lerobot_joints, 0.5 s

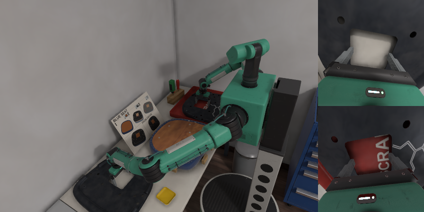R joints 81 71 -113 101 79 -59 -56, 499 -468 772, 2 -1 -100, -100 0 -2, 105. L joints 70 55 -93 69 86 -67 14, 640 494 761, 0 0 -100, 3 100 0, 105. Torso joints 642. Base. Camera -120 1047 1877, 49 -67 -56, -84 -53 -10
{"right_j1.pos": 81.2, "right_j2.pos": 71.2, "right_j3.pos": -113.2, "right_j4.pos": 101.1, "right_j5.pos": 78.5, "right_j6.pos": -58.9, "right_j7.pos": -56.3, "right_grip.pos": 96, "left_j1.pos": 69.6, "left_j2.pos": 54.7, "left_j3.pos": -93.0, "left_j4.pos": 68.8, "left_j5.pos": 85.8, "left_j6.pos": -67.3, "left_j7.pos": 13.6, "left_grip.pos": 96, "t1.pos": 641.6, "forward.pos": 0.0, "left.pos": 0.0, "turn_left.pos": 0.0}

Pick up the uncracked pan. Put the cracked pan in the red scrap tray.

{"right_j1.pos": 80.4, "right_j2.pos": 70.4, "right_j3.pos": -113.3, "right_j4.pos": 99.9, "right_j5.pos": 79.3, "right_j6.pos": -59.0, "right_j7.pos": -56.9, "right_grip.pos": 87, "left_j1.pos": 70.9, "left_j2.pos": 55.7, "left_j3.pos": -92.5, "left_j4.pos": 70.6, "left_j5.pos": 85.5, "left_j6.pos": -69.0, "left_j7.pos": 14.3, "left_grip.pos": 100, "t1.pos": 641.7, "forward.pos": 0.1, "left.pos": -0.1, "turn_left.pos": 0.0}
